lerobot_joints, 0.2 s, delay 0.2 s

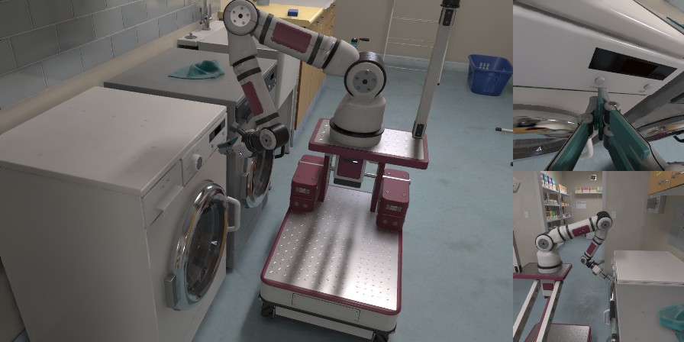R joints 86 66 26 142 45 -94 155, 358 -422 756, -35 -79 -50, -92 18 35, 0. Torso joints 357. Camera 1566 39 1435, -83 -23 -51, -29 96 4
{"j1.pos": 85.8, "j2.pos": 65.7, "j3.pos": 25.8, "j4.pos": 141.5, "j5.pos": 44.5, "j6.pos": -93.6, "j7.pos": 155.2, "grip.pos": 0, "t1.pos": 356.9}

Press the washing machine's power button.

{"j1.pos": 86.4, "j2.pos": 65.3, "j3.pos": 25.1, "j4.pos": 140.4, "j5.pos": 43.5, "j6.pos": -92.2, "j7.pos": 154.2, "grip.pos": 0, "t1.pos": 356.9}
